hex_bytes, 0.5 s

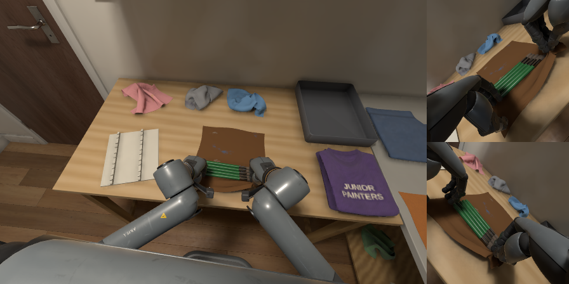R 136 599 266, 1 100 0, -11 0 99, 0, tips 16 45 122, 24 50 125, 6 48 125, -13 48 121. L -51 614 274, -1 100 -6, -27 -6 -96, 34, tips 17 -21 123, 26 -72 125, 6 -72 125, -15 -72 121. Base. Head 8 55. Camera 650, 0 82 57, 100 0 0

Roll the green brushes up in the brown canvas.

800800800800800800FFF8008008008008008008008008008008008007F8810854800800800A48800800800800800800800800800800800800800800800800800
